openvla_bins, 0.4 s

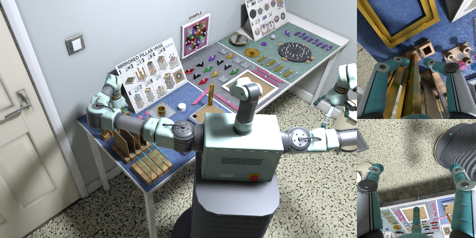R 694 -22 1498, -1 69 73, -100 -4 3, 142, tips 0 -82 147, 71 41 147, -71 41 147. L -318 -12 1743, -1 68 73, 73 -49 47, 35, tips 0 25 147, 23 -13 146, -22 -13 147. Base. Camera 1329, 1 -68 -73

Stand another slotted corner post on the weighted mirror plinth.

128 128 128 128 128 128 255 128 128 128 128 128 128 128 128 128 128 128 128 128 128 128 38 128 123 128 126 129 128 132 130 128 128 128 128
